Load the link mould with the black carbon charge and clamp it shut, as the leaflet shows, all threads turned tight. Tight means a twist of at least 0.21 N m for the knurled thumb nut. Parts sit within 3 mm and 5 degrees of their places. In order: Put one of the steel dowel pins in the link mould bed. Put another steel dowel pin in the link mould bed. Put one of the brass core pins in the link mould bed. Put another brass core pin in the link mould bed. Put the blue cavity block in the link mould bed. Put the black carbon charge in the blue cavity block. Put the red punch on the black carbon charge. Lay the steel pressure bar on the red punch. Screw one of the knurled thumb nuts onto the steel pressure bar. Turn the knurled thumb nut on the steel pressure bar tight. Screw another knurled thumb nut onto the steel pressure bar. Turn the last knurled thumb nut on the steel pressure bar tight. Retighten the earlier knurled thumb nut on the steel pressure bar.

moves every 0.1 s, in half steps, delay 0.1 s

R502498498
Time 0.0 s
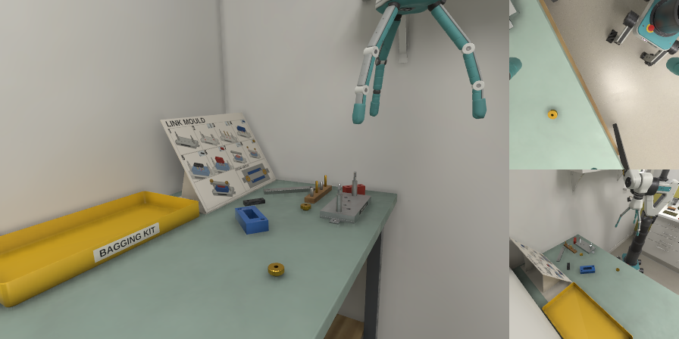C513 R556504366500600500504500400175t500404700i583548700m417548700e614382413

R504496497t500506500i495497500m505497500
R504494497t500512500i490494500m510494500e503512518
R504492497t500512500i490494500m510494500e503514520
Rt500511500i491495500m509495500
Rt500511500i490495500m510495500
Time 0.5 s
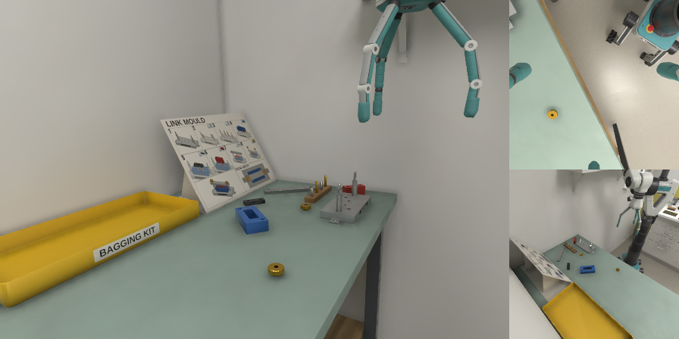C513 R556503366500600500504500400155t500416700i573542700m427542700e614383415

Rt500511500i490495500m510495500
Rt500511500i491495500m509495500
Rt500511500i491494500m509494500
R502498498t500511500i491494500m509494500
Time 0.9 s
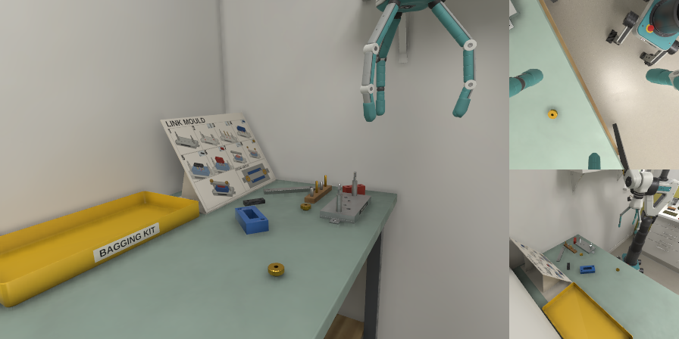C513 R556503366500600500504500400124t500433700i560535700m440535700e614383415

Rt500511500i490494500m510494500
R503496495t500511500i490495500m510494500
Rt500511500i490494500m510494500
Rt500511500i490494500m510494500
